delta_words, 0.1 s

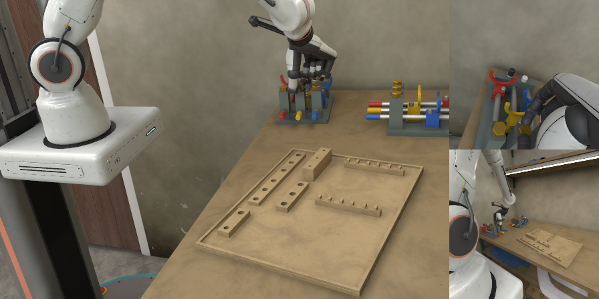R 153 449 1282, -16 98 11, 61 1 79, 4, tips 21 47 153, 26 82 157, 9 63 90, -14 59 81, -31 59 73. Base. Camera 541, -6 42 90, 99 13 0

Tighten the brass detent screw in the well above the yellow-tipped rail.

R right 1 up 1 cw 1 close 4t507523489i504477486m500501499r500502499l500501500 B500500500
